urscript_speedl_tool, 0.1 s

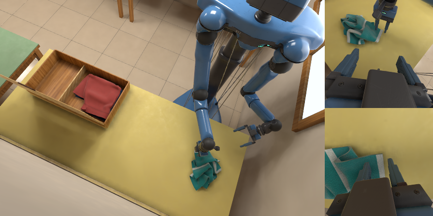R 373 1370 263, 0 100 1, -13 -1 99, 43. L 605 1233 325, -79 57 -23, -28 0 96, 94. Base. Camera 1403, 8 92 39, 100 -9 0

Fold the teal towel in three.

speedl(in_tool([-0.002, -0.001, 0.053, 0.00, 0.00, 0.00]), a=5) # right
rq_move(138) # right
speedl(in_tool([0.000, 0.000, 0.000, 0.00, 0.00, 0.00]), a=5) # left
rq_move(1) # left
set_base([0.000, 0.000, 0.00])
